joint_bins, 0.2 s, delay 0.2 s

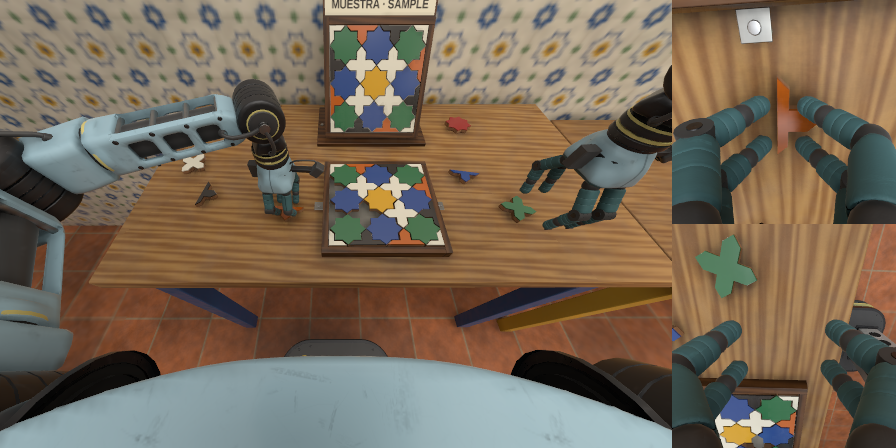R joints 107 88 -88 119 -80 107 30, 366 -379 122, 0 0 -100, -100 -4 0, 63, tips 19 -40 131, 19 39 131, -19 39 131, -19 -39 131. L joints 90 39 -88 108 -90 92 -115, 437 113 28, 0 1 -100, -100 7 0, 20, tips 19 18 131, 19 -18 131, -19 -18 131, -19 18 131. Torso joints 571. Base. Head 0 57. Camera 123 -1 438, 54 0 -84, 0 -100 0

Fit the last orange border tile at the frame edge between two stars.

128 128 128 128 128 128 128 144 128 128 128 128 128 128 128 128 128 128 128 128 128 128 128 127 128 128 128 19 128 126 128 128 130 128 128 130 128 128 126 128 128 128 128 128 128 128
